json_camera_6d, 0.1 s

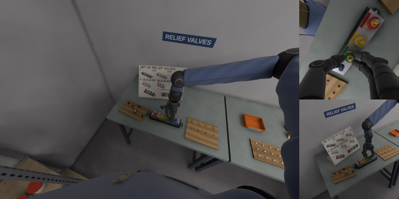R 156 130 859, 0 63 78, -15 -77 62, 20, tips 0 -22 177, 15 21 178, -15 20 178. Base. Camera 823, 0 -64 -77
{"arm": {"position": [0.156, 0.130, 0.859], "rotation": [-0.989, 0.119, -0.092, -0.150, -0.767, 0.624], "gripper": 0.020, "thumb": [0.000, -0.022, 0.177], "index": [0.015, 0.021, 0.178], "middle": [-0.015, 0.020, 0.178]}, "base": [0.000, 0.000, 0.000]}

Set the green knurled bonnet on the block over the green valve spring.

{"arm": {"position": [0.156, 0.126, 0.856], "rotation": [-0.939, 0.267, -0.217, -0.344, -0.728, 0.594], "gripper": 0.023, "thumb": [0.000, -0.024, 0.177], "index": [0.015, 0.023, 0.178], "middle": [-0.015, 0.022, 0.178]}, "base": [0.000, 0.000, 0.000]}
